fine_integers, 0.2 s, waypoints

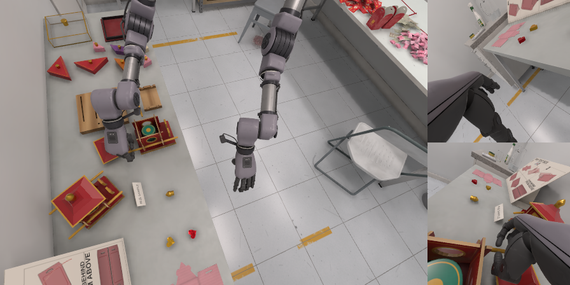R 501 -415 846, -4 14 -99, 100 -8 -5, 4, tips 15 31 108, 22 55 109, 5 45 63, -12 43 56, -27 38 54. L 609 -14 814, 0 0 -100, -100 0 0, 96, tips 15 12 123, 26 -105 124, 5 -106 125, -16 -106 122, -40 -102 103. Base. Camera 806 -202 1570, -41 13 -90, 10 99 10
50099,-41531,84561,-22147,-20439,-955,434,1473,3105,10803,2163,5549,10946,500,4529,6324,-1180,4315,5582,-2733,3848,5439,60911,-1438,81426,-22219,22209,2,9600,1502,1197,12309,2592,-10542,12444,500,-10619,12530,-1612,-10633,12168,-3972,-10202,10318,0,0,0

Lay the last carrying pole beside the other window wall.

50099,-41531,86561,-22147,-20440,-954,1825,1523,2192,10804,2266,6781,10949,500,4467,6952,-1182,4173,6036,-2733,3752,5834,60928,-1425,81327,-22214,22208,7,9600,1500,1194,12310,2592,-10540,12445,500,-10616,12531,-1611,-10633,12168,-3972,-10201,10319,-40,22,0
